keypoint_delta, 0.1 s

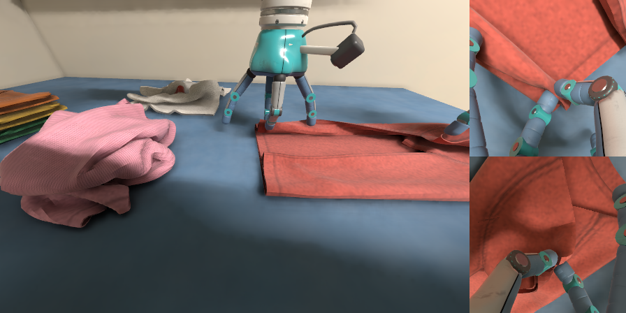R 375 98 189, 0 100 1, -4 1 -100, 0, tips 0 3 120, 75 0 122, 0 17 120, -76 0 122. L 60 118 264, -1 100 0, -4 0 -100, 0, tips 0 17 121, 75 0 122, 0 4 122, -76 0 122. Base. Head 9 37. Camera 148, 0 61 80, 100 0 0

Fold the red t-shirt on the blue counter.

R500512497500500495500500504t500520482i500500500m500468477r499500500 L500504499t500477485i500500500m500531468r500500500 B500500500
